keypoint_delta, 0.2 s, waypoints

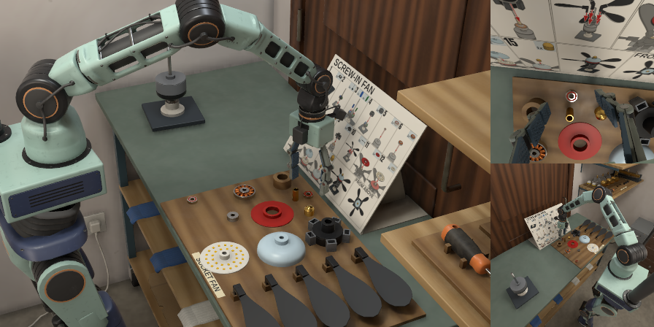R 151 1061 1557, 0 100 0, 70 0 -71, 87. Base. Camera 1122, 0 54 84, 100 1 0

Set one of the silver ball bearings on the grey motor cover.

R500500500528500472472500529 B500500500
